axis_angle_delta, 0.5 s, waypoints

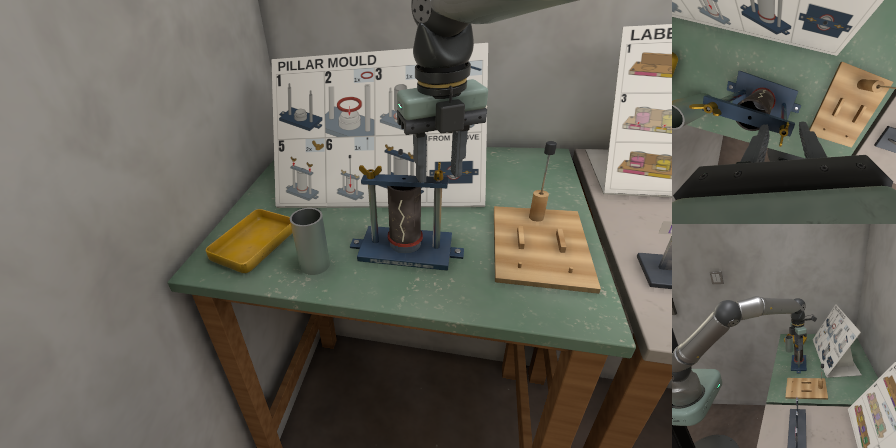R 573 260 157, 0 0 -100, 41 -91 0, 42. Camera 8 213 460, 77 30 -57, 29 -95 -11

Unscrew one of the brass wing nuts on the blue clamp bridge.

position: 0.0 0.0 0.0; rotation: 0.00 0.00 -1.00 46.9
